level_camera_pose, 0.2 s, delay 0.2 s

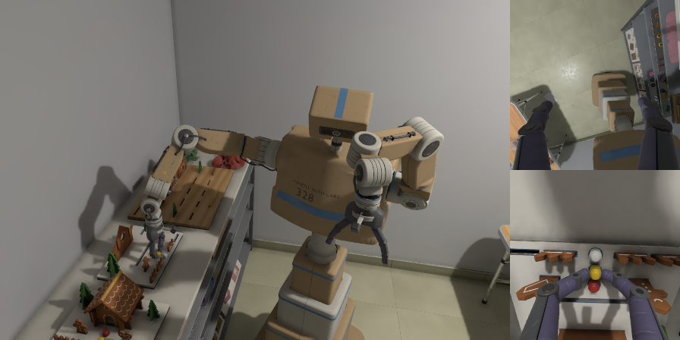R -343 1061 1132, 0 100 0, -19 0 -98, 14, tips 0 -15 146, 0 16 147. L 286 694 769, 0 100 0, -88 0 47, 126, tips 0 75 146, 0 -74 147. Base. Camera 1094, 2 51 86, 100 -3 0
R414765533500600500481500402014t500500500i500500500 L572673442500600500412500547126t500500500i500500500 B500500500

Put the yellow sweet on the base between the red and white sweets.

R414765533500600500481500402029t500489501i500509500
